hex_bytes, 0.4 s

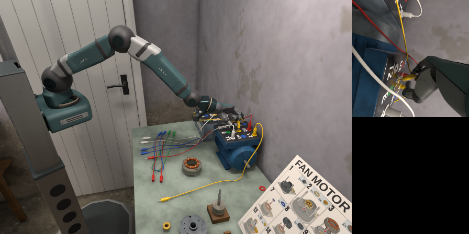R 260 471 756, 60 53 -60, 74 -8 67, 7, tips 18 33 106, 17 67 109, 6 44 74. Base. Camera 657, -2 49 87, 100 3 0

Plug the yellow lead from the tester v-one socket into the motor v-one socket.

800800800800800800FFF80C87E7BE8187797BD8028017B4800800800
